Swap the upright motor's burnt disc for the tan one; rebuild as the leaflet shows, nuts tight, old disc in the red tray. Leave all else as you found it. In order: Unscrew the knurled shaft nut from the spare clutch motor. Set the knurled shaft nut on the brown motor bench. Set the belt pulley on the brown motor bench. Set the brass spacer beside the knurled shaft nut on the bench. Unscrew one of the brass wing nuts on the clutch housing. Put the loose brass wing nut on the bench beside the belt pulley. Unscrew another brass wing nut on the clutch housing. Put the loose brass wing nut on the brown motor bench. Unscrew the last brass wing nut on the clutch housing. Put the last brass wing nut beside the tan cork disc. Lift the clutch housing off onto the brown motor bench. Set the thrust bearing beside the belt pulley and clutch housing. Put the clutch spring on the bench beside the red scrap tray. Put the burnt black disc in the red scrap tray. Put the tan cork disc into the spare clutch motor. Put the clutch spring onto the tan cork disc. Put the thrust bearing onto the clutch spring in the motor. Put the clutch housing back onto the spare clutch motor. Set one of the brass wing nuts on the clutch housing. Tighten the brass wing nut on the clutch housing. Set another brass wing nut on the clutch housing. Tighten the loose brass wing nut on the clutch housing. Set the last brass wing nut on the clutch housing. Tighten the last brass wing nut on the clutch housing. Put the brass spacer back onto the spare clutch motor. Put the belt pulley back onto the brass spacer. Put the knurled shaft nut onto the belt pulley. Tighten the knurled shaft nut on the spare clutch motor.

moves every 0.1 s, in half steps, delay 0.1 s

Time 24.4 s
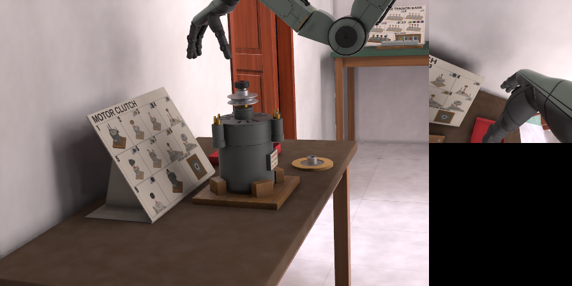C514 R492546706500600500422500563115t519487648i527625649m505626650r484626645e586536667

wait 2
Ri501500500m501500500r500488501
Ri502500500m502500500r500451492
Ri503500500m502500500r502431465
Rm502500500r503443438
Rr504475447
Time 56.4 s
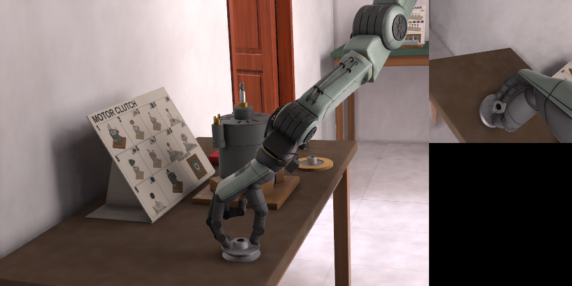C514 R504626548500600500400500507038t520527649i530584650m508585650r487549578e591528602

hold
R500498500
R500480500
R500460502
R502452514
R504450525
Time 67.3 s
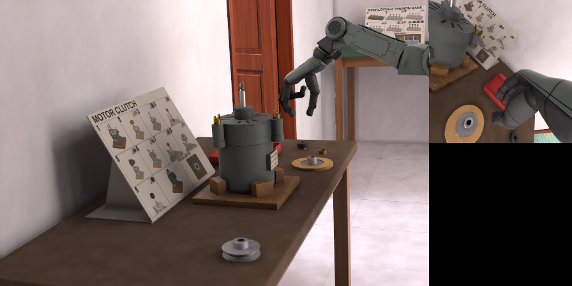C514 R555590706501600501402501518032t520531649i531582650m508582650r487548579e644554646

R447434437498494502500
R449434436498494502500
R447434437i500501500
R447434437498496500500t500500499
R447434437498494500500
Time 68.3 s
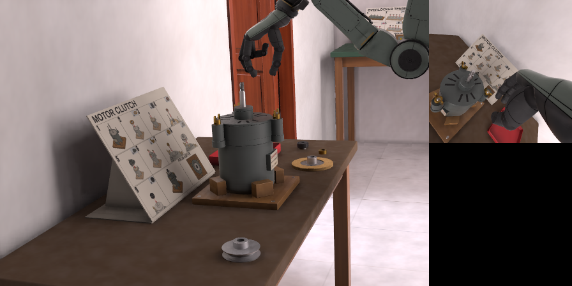C514 R526553670500600501400500509032t520531648i531582650m508582650r487548579e617551655

R445440435498494500500
R440458430500494500500
R437482424500494500500
R439514424498494502500
R444542429498494502500
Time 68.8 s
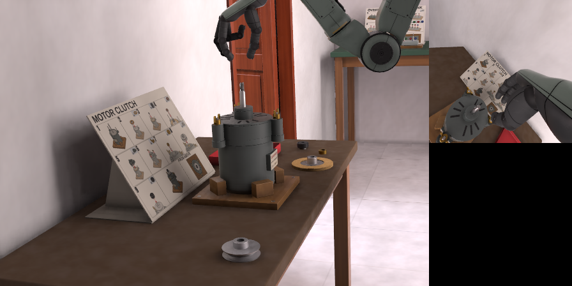C514 R511542653501600501400501504033t519530648i531582650m508582650r487548579e601546652

R451564438500494502500
R456576445500494502500
R462580454
R467578461497496504500
R480576475
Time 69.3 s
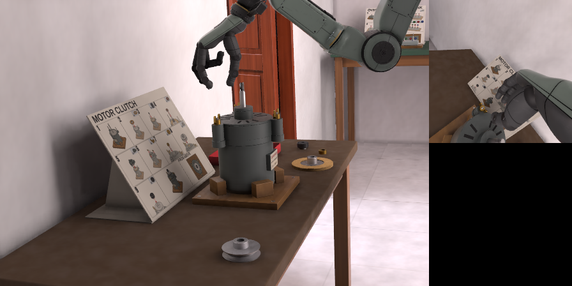C514 R498559636501600500400501499033t519530648i531582650m508582650r487548579e600546646

R492574489500498502500
R498564498
R502550502
R501532504
hold
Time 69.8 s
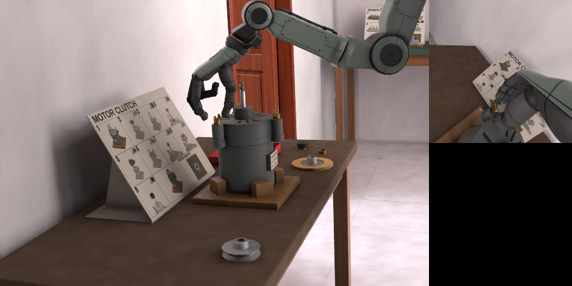C514 R494577632501600500400501497033t519530648i531582650m508582650r487548579e605548645

hold
R502500500
hold
R497500508
R491500519
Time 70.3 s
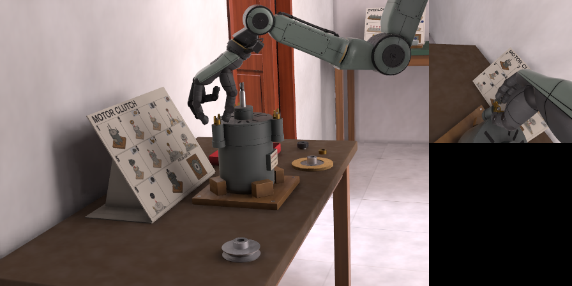C514 R495578632500600500400500498033t519530648i531582650m508582650r487548579e606548645

R485500522
R479500521
R472498514
R465500505t498503500
R463500488t498505500
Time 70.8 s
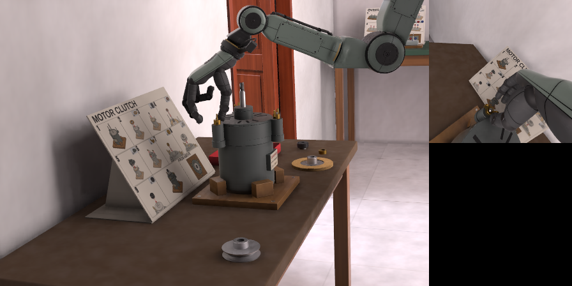C514 R490578637501600500400501497037t521526649i531582650m508582650r487548579e602546647

R466500469t500507500
R486498455t502507499
R512498449t504507499
R536500463t505504500
R553502486t505500500
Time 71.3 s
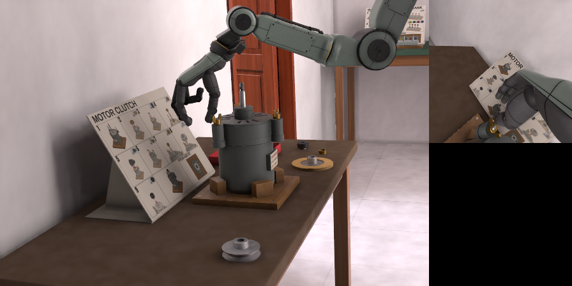C514 R485578629500600500400500497029t516534648i531582650m508582650r487548579e597544644

R550502516t504496501
R536502542t502494501
R508502552t499494501
R480502550t497494501
R461502531t495495501
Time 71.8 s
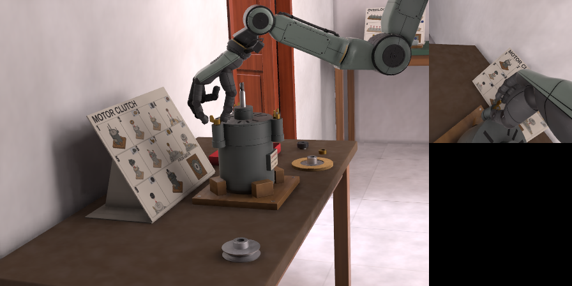C514 R494578634500600500400500498030t525533648i531582650m508582650r487548579e606548646

R448500508t495499500
R452498481t495502499
R468498457t497505499
R496498449t500506499
R524498451t503506499
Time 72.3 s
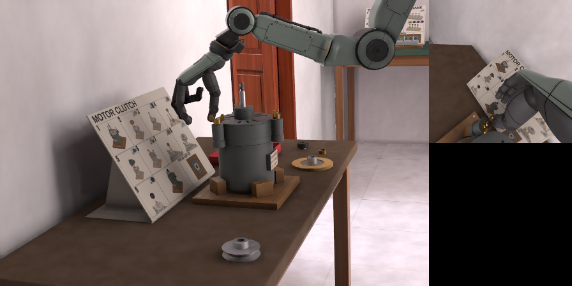C514 R483578634501600500400501498037t515526649i531582650m508582650r487548579e596544645

R545502470t505504500
R555502494t505500500
R549502524t504497501
R532502545t502495501
R502502553t500495501
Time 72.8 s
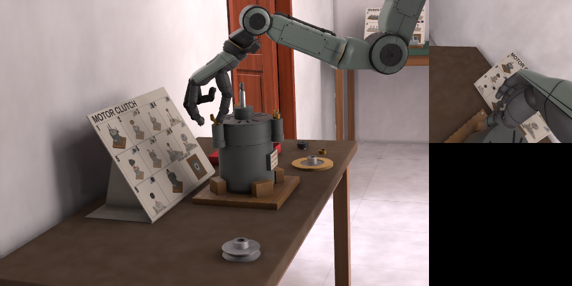C514 R493578629500600500400500497028t521535648i531582650m508582650r487548579e604547644

R475502547t498495501
R456502526t496496500
R445500502t495500500
R457498473
R477498452t498505499
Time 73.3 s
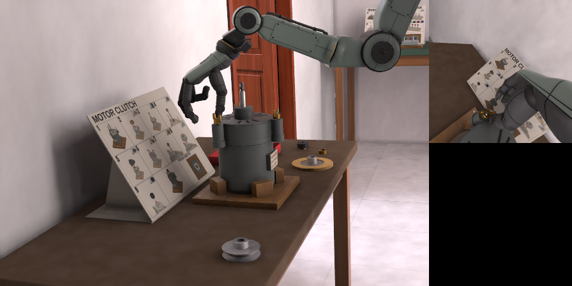C514 R486578638501600500400501498039t520524649i531582650m508582650r487548579e599545647

R503500450t501506499
R529500454t504506500
R548500475t506503500
R557502500t506499501
R544504529
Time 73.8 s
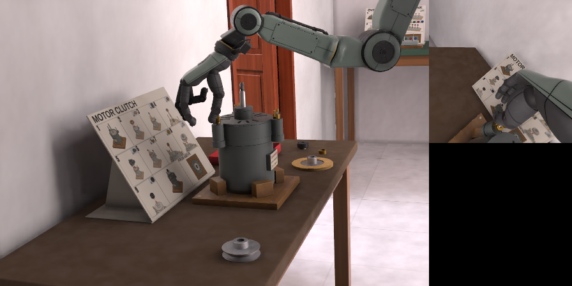C514 R488578627500600500400500497028t518535648i531582650m508582650r487548579e600546644

R523502550t501495501
R494502552
R469502544t497495500
R453500519t496498500
R449500492t497500500
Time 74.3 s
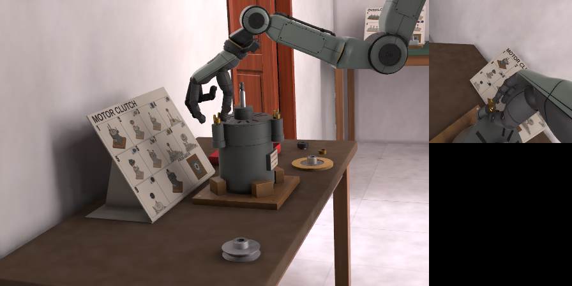C514 R491578637500600500400500498034t522529649i531582650m508582650r487548579e603547647

R465500466t499501500
R485498451
R513498451t500501500
R536498461
R548500487
